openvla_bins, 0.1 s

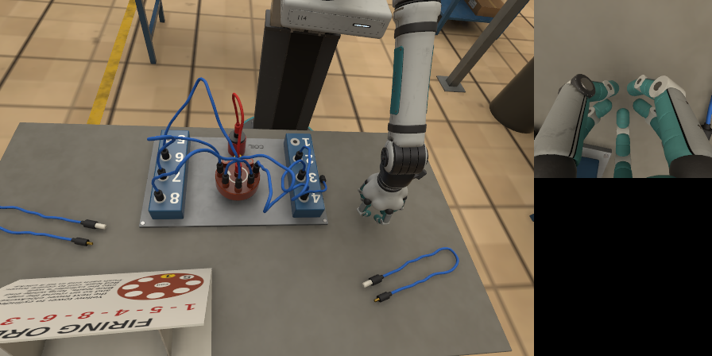R 299 86 809, 9 51 85, -50 76 -41, 28, tips 0 -22 147, 21 -6 147, 13 18 147, -13 18 146, -22 -7 146. Base. Camera 1537, 12 -53 -84

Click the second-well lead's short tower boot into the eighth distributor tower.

124 124 128 134 112 128 57 128 128 128 128 128 128 129 128 128 128 128 128 128 128 128 128 128 128
